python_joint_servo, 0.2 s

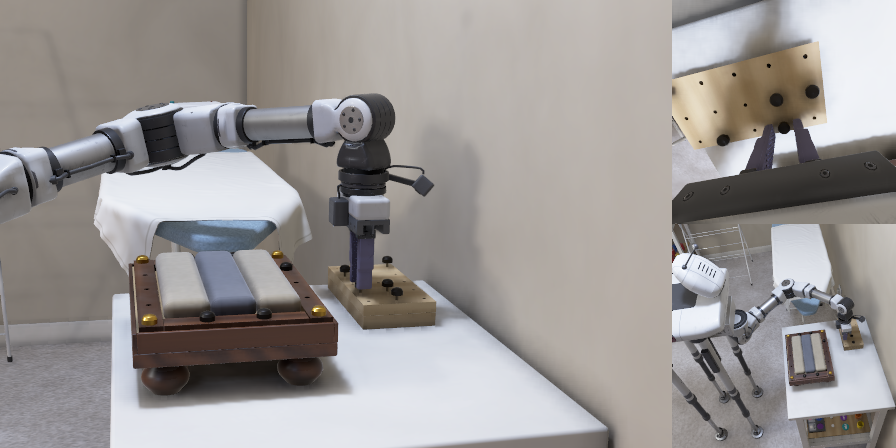R joints -43 100 83 89 80 97 132, 790 -27 58, 0 0 -100, 0 -100 0, 26. Torso joints 486. Base. Camera 464 -1185 384, 24 95 -20, 97 -24 2
arm.servo_j([-0.745, 1.746, 1.456, 1.560, 1.397, 1.685, 2.306])
arm.gripper.move(0.026)
torso.move(0.486)
base.move(0.000, 0.000, 0.000)

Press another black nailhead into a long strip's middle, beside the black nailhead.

arm.servo_j([-0.745, 1.745, 1.457, 1.561, 1.398, 1.684, 2.305])
arm.gripper.move(0.000)
